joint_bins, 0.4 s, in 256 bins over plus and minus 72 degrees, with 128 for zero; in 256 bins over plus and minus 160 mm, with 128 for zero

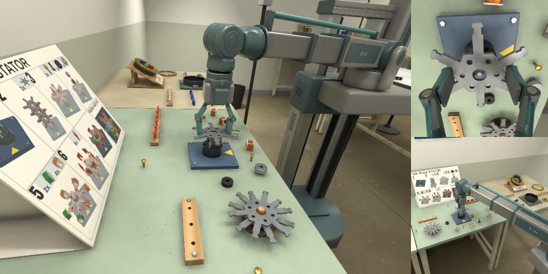R joints 67 93 128 153 0 -93 -66, 344 -679 934, 0 0 -100, 1 100 0, 68. Torso joints 636. Camera 885 -799 1204, -87 16 -47, 14 99 7

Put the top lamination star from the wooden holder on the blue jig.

128 127 128 128 128 129 128 157 128
